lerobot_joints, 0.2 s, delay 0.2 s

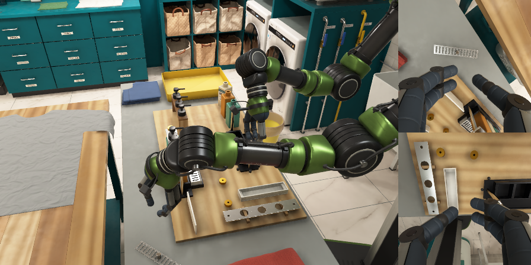R joints -24 28 86 43 -109 106, 544 65 228, 0 0 -100, 42 -91 0, 17, tips 0 -18 146, 12 17 146, -12 17 146. L joints 15 40 62 26 -59 136, 782 371 217, 19 6 -98, 92 -36 16, 21, tips 0 20 146, 12 -18 147, -12 -18 147. Torso joints 794. Base. Camera 583 887 835, 14 -80 -59, -99 -16 -1
{"right_j1.pos": -24.1, "right_j2.pos": 28.3, "right_j3.pos": 86.4, "right_j4.pos": 42.8, "right_j5.pos": -109.2, "right_j6.pos": 105.7, "right_grip.pos": 14, "right_thumb_x.pos": 0.0, "right_thumb_y.pos": -17.9, "right_thumb_z.pos": 145.6, "right_index_x.pos": 11.5, "right_index_y.pos": 16.7, "right_index_z.pos": 146.5, "right_middle_x.pos": -11.5, "right_middle_y.pos": 16.7, "right_middle_z.pos": 146.5, "left_j1.pos": 15.2, "left_j2.pos": 40.1, "left_j3.pos": 61.6, "left_j4.pos": 26.0, "left_j5.pos": -59.1, "left_j6.pos": 136.4, "left_grip.pos": 17, "left_thumb_x.pos": 0.0, "left_thumb_y.pos": 19.6, "left_thumb_z.pos": 145.5, "left_index_x.pos": 11.5, "left_index_y.pos": -18.4, "left_index_z.pos": 146.7, "left_middle_x.pos": -11.5, "left_middle_y.pos": -18.4, "left_middle_z.pos": 146.7, "t1.pos": 794.4, "forward.pos": 0.0, "left.pos": 0.0, "turn_left.pos": 0.0}

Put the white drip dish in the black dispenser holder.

{"right_j1.pos": -23.9, "right_j2.pos": 28.2, "right_j3.pos": 86.6, "right_j4.pos": 42.9, "right_j5.pos": -109.4, "right_j6.pos": 105.7, "right_grip.pos": 14, "right_thumb_x.pos": 0.0, "right_thumb_y.pos": -17.9, "right_thumb_z.pos": 146.2, "right_index_x.pos": 11.5, "right_index_y.pos": 16.7, "right_index_z.pos": 147.0, "right_middle_x.pos": -11.5, "right_middle_y.pos": 16.7, "right_middle_z.pos": 147.0, "left_j1.pos": 15.1, "left_j2.pos": 40.1, "left_j3.pos": 61.9, "left_j4.pos": 25.8, "left_j5.pos": -59.1, "left_j6.pos": 136.6, "left_grip.pos": 17, "left_thumb_x.pos": 0.0, "left_thumb_y.pos": 19.9, "left_thumb_z.pos": 145.6, "left_index_x.pos": 11.5, "left_index_y.pos": -18.7, "left_index_z.pos": 146.8, "left_middle_x.pos": -11.5, "left_middle_y.pos": -18.7, "left_middle_z.pos": 146.8, "t1.pos": 794.4, "forward.pos": -13.6, "left.pos": 56.5, "turn_left.pos": -3.1}
